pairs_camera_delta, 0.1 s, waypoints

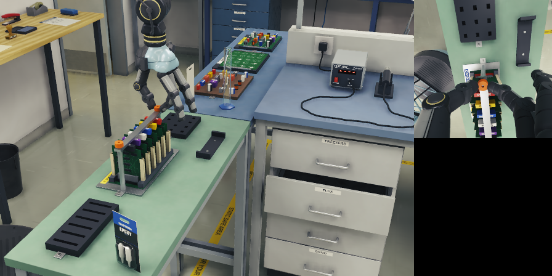R -141 -98 1435, -1 89 46, 89 22 -41, 15, tips 0 -21 175, 30 98 175, 0 18 178, -30 95 176. Camera 1470, 0 -89 -46

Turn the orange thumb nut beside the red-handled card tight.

position x=-1 y=-1 z=+1 rotation rx=+0.2 ry=+43.0 rz=+22.4 grip=-15 thumb thumb_x=+0 thumb_y=+8 thumb_z=-3 index index_x=+0 index_y=+1 index_z=-1 middle middle_x=+0 middle_y=-12 middle_z=-5 ring ring_x=+0 ring_y=+0 ring_z=+0
